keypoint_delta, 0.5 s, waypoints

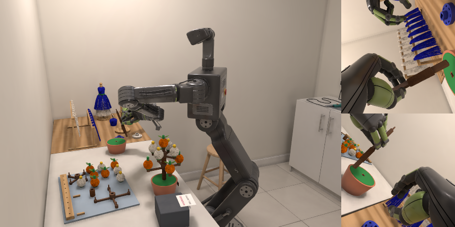R -290 580 1776, -43 78 -45, -40 -61 -68, 20, tips 15 29 124, 24 64 126, 7 65 125, -10 40 66, -22 39 60. L -282 536 1582, -89 35 -27, 36 22 -90, 5, tips 16 -39 123, 24 -58 124, 6 -59 124, -10 -42 56, -22 -42 51. Base. Camera 721, 0 29 96, 100 1 0

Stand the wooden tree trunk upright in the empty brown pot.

R500500500498497497502503503i500499500m500500500r500500500l500500500 L477534500480439512488447505t502485494i498509497m499507497r500500500l501501501 B500500500
